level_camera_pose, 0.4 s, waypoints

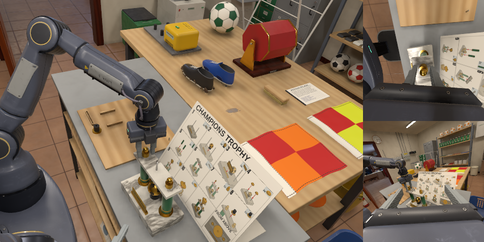R 1 519 254, 31 7 95, 94 12 -32, 110. L -45 688 643, -1 100 0, 93 1 37, 33. Base. Camera 876, 7 65 76, 99 -10 0
R500630313531507595594512468110 L489672411499600500593501537033 B500500500

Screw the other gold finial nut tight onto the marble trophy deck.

L489672411499600500577501564000
